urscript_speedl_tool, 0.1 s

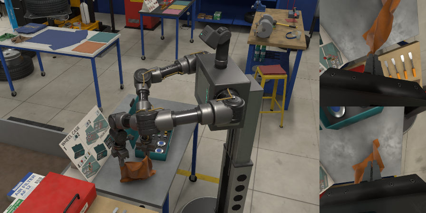R -91 1184 1295, 0 100 0, 96 0 -28, 3. L -225 1148 1207, 0 100 0, 56 0 -83, 2. Base. Camera 2168, -1 54 84, 100 2 0

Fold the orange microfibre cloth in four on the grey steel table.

speedl(in_tool([-0.037, 0.043, 0.063, 0.00, 0.00, 0.00]), a=5) # right
rq_move(255) # right
speedl(in_tool([-0.002, 0.061, 0.062, 0.00, 0.00, 0.00]), a=5) # left
rq_move(242) # left
set_base([0.000, 0.000, 0.00])
